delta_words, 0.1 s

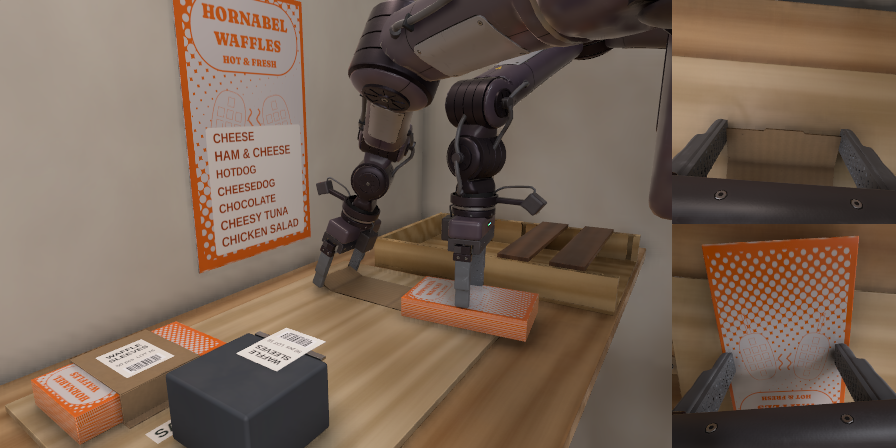R 206 269 685, 0 100 0, -48 0 -88, 90. L -5 293 850, -32 91 25, 62 0 78, 99. Base. Camera 324, -1 23 97, 100 3 0

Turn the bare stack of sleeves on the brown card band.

R left 6 down 4 away 6 ccw 16 close 1 L down 1 tipaway 0 close 1 B500500500
